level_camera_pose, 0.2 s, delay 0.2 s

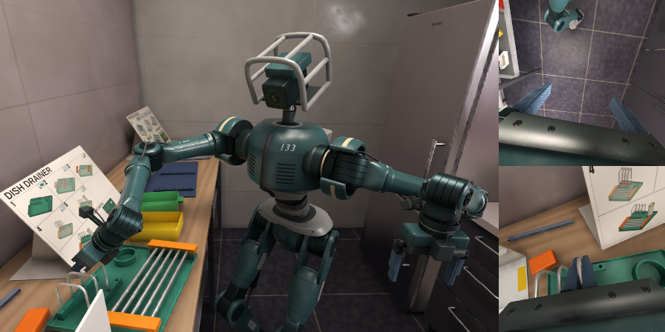R -423 505 576, -70 71 10, 13 -1 99, 5. L 389 432 484, 0 100 0, 100 0 -6, 110. Base. Camera 604, 1 35 93, 100 -3 0
R394626394430571510513499599005 L597608371500600500600500494110 B500500500

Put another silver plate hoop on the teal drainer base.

R394629394430571510513499599000
